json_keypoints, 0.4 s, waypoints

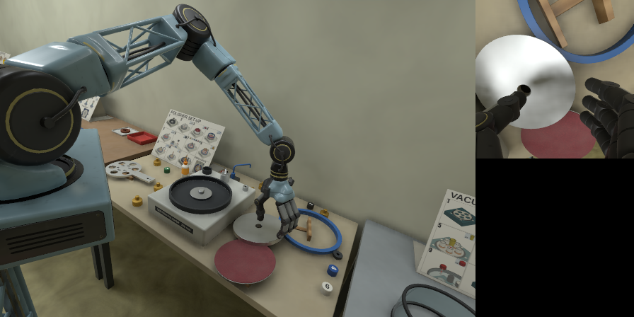R 685 24 85, -2 -13 -99, 20 -97 13, 89, tips 0 -57 176, 30 55 178, 0 55 178, -30 55 178. Base. Camera 162 -456 630, 52 75 -41, 85 -51 13
{"arm": {"points": [687.2, 40.6, 204.2, 674.2, 77.4, 78.3, 696.4, -28.5, 92.3], "thumb": [0.0, -57.4, 176.0], "index": [30.3, 55.2, 178.2], "middle": [0.0, 55.0, 178.0], "ring": [-30.3, 55.2, 178.1]}, "base": [0.0, 0.0, 0.000]}

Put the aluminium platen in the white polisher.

{"arm": {"points": [678.9, 34.5, 169.5, 670.4, 74.1, 43.9, 693.2, -32.6, 56.8], "thumb": [0.0, -57.9, 176.0], "index": [30.3, 55.5, 178.2], "middle": [0.0, 55.4, 178.0], "ring": [-30.3, 55.5, 178.1]}}
